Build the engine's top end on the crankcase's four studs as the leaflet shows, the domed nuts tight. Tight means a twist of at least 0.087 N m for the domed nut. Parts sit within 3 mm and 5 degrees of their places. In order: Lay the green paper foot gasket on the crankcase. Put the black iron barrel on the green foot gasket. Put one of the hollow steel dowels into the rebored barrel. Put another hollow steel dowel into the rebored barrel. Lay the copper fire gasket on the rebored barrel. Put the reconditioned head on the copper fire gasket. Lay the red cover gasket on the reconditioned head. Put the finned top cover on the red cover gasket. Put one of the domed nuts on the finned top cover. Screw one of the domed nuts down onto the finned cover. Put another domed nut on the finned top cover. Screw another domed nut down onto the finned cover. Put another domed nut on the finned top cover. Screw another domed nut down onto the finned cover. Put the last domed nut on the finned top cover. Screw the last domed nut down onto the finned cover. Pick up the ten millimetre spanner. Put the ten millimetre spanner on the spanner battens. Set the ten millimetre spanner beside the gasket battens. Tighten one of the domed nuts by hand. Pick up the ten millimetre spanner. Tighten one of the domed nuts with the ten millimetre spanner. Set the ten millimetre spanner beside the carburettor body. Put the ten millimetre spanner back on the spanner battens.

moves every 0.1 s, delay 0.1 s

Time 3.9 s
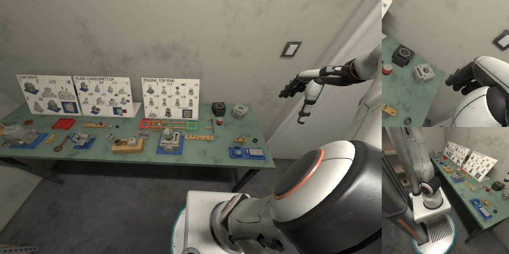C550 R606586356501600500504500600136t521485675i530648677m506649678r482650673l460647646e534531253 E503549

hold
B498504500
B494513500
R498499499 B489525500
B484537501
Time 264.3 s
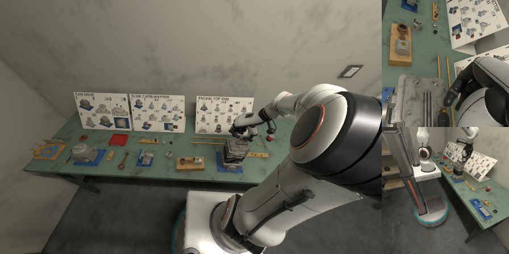C550 R572649358515598491417518553003t524549655i525585656m509561606r486557594l470556584e548531271 E503549

hold
hold
R500501499t500505500i500495500
R500502499
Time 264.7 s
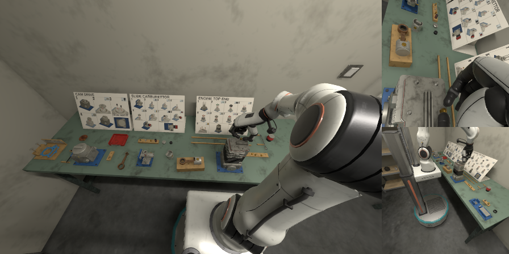C550 R572650358515598490417518553003t525549655i525585656m509561606r486557594l470556584e548532272 E503549

R500502499500501499500
Rt500499500i501496501
Ri500496501
R500501499499503500500i500499501
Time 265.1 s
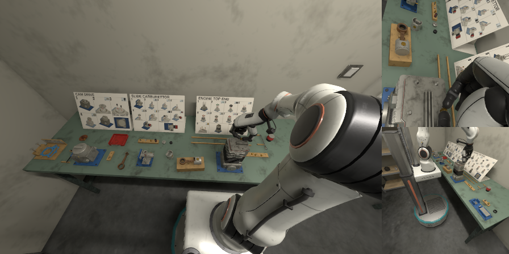C550 R572650358515598490418518554000t524551655i526579656m509561606r486557594l470556584e548531272 E503549

R501502499498516498500t500504498i500498498m500500499r500500499
R502502499498529497500t501509496i501495496m500500496r500500496l500501497
R503501498499536498500t501512495i501492496m500499495l501501496
R503501498500538499500t502511495m500500495r500500496
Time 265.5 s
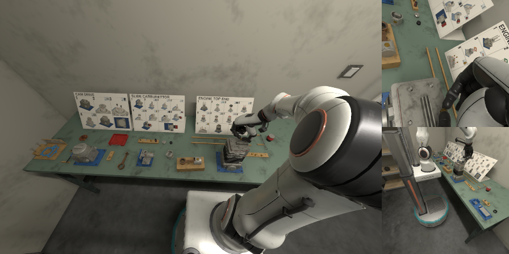C550 R572650358513598483437521575000t524552654i526578655m509561603r486557591l470556582e546531269 E503549

R503501498500537498500m500500495r500500496l501501497
R502501497500533498500i502491496m500500495r500500496l501501497
R501501497500531499500t501509496m500500496r500501496l500501497
R501501497500530499500m500500496r500501496l500501497
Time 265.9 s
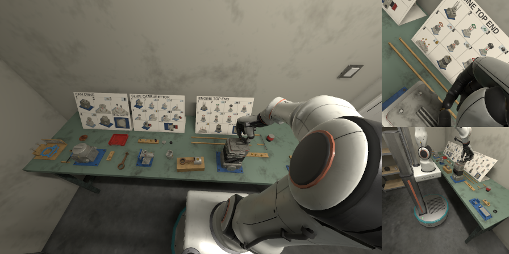C550 R573650357503598478484522596000t525553654i526579656m509561597r486557587l470557578e541530260 E503549

R501502497500528499500m500500496r500501496l500501497
R500502497500526498500i501491495m500500496r499501496l500501497
R500502497500526498500m500501496r499501497l500501497
R500502497500526499500
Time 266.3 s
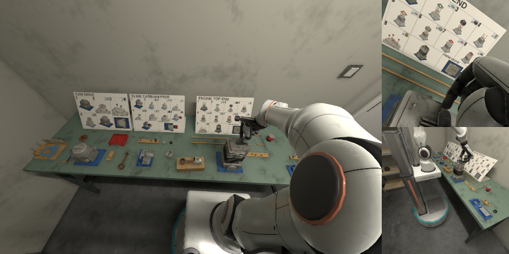C550 R573650357494598479524522595000t525553654i526579656m509561592r486558582l469559574e539530254 E503549

R500502497499525499500m500502498r500502498
R500502497499525499500
R500501497499527499500
R500501497499528500500
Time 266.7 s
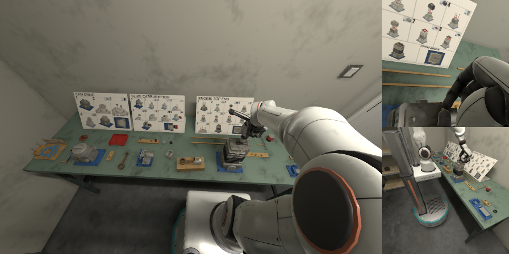C550 R572650356487598483558521578000t525553654i526579656m509563589r486560580l469559573e538531252 E503549

R499502498499529499500
R499501498500530498500
R499501497500532497500
R498502497501531493500
